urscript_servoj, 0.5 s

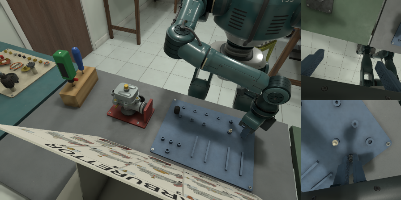R joints 83 2 -98 83 -96 81 22, 418 71 28, 0 0 -100, -86 50 0, 9. L joints 140 77 -108 114 -66 114 -140, 331 366 307, 0 0 -100, 0 -100 0, 110. Torso joints 355. Base. Camera 861 -113 563, -63 -25 -73, -37 93 0
servoj([1.4542, 0.0341, -1.7111, 1.4507, -1.6693, 1.4155, 0.3903]) # right
rq_move(233) # right
servoj([2.4476, 1.3434, -1.8851, 1.9852, -1.1590, 1.9834, -2.4420]) # left
rq_move(0) # left
set_torso([0.355])
set_base([0.000, 0.000, 0.0000])

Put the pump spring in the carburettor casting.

servoj([1.5021, 0.0566, -1.6739, 1.4879, -1.6302, 1.4603, 0.3913]) # right
rq_move(241) # right
set_base([0.000, 0.000, 0.0001])
